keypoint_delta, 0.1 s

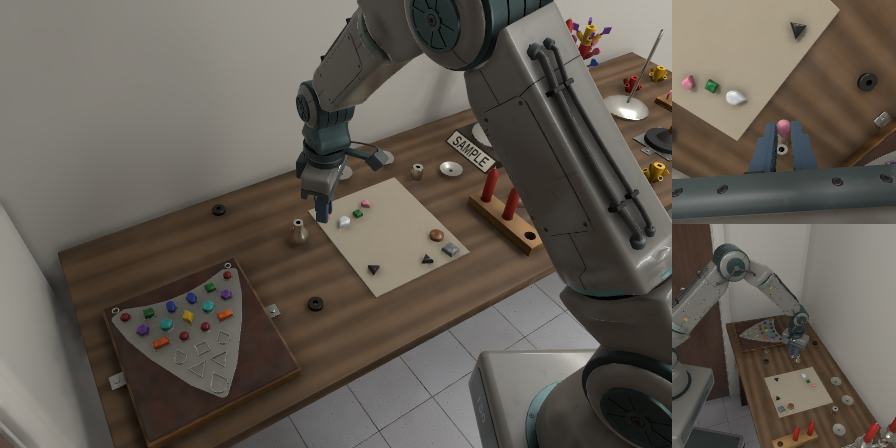R -7 645 664, -1 100 0, -28 0 -96, 14. Base. Camera 746, 2 71 70, 100 -2 0

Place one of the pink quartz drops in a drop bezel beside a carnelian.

R464493458500501484503501513 B500500500
